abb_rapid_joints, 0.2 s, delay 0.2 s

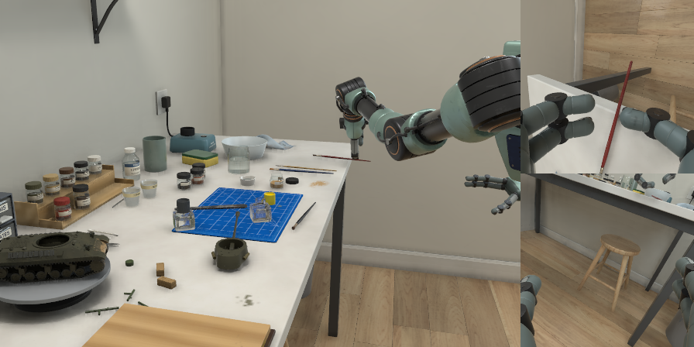R joints 12 38 52 121 -90 -37, 498 -357 656, 36 92 -15, 90 -30 33, 126, tips 0 -75 146, 12 74 147, -12 74 147. L joints 59 -20 45 10 -76 -29, 736 -57 785, 38 -45 -81, -61 54 -58, 21, tips 0 20 129, 12 -18 130, -12 -19 130. Torso joints 502. Camera -452 976 1162, 83 -48 -28, -50 -86 0
T_ROB_R: MoveAbsJ [11.9,38.4,52.3,120.9,-89.6,-37.4], vmax, fine, tool0;
T_ROB_R: g_MoveTo 126.1;
T_ROB_R: Set_thumb [0.0,-74.9,145.6];
T_ROB_R: Set_index [11.5,73.6,146.7];
T_ROB_R: Set_middle [-11.5,73.6,146.7];
T_ROB_L: MoveAbsJ [59.1,-19.6,45.1,10.3,-75.9,-28.8], vmax, fine, tool0;
T_ROB_L: g_MoveTo 21.2;
T_ROB_L: Set_thumb [0.0,19.7,128.9];
T_ROB_L: Set_index [11.5,-18.4,129.9];
T_ROB_L: Set_middle [-11.5,-18.7,129.9];
Set_torso [501.6];

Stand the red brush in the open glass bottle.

T_ROB_L: MoveAbsJ [57.4,-20.3,45.5,7.9,-74.4,-32.0], vmax, fine, tool0;
T_ROB_L: g_MoveTo 22.9;
T_ROB_L: Set_thumb [0.0,20.3,129.3];
T_ROB_L: Set_index [11.5,-19.5,130.2];
T_ROB_L: Set_middle [-11.5,-19.7,130.3];
